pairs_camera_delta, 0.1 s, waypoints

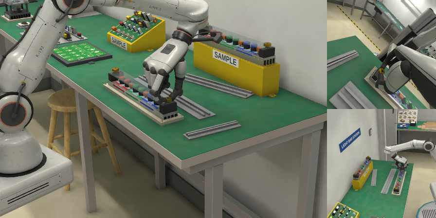R 11 -20 1641, -3 93 36, -69 24 -68, 7, tips 24 47 154, 26 85 157, 9 64 89, -15 61 79, -31 60 72. Base. Camera 688, -3 -92 -39

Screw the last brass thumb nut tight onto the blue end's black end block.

position x=+1 y=+0 z=+2 rotation rx=+1.4 ry=+24.8 rz=+10.9 grip=-7 thumb thumb_x=+1 thumb_y=+8 thumb_z=-4 index index_x=+2 index_y=-9 index_z=-5 middle middle_x=+0 middle_y=+0 middle_z=+0 ring ring_x=+0 ring_y=+0 ring_z=+0 little little_x=+1 little_y=+0 little_z=+0 | base forward=+0 left=+0 turn_left=+0.0
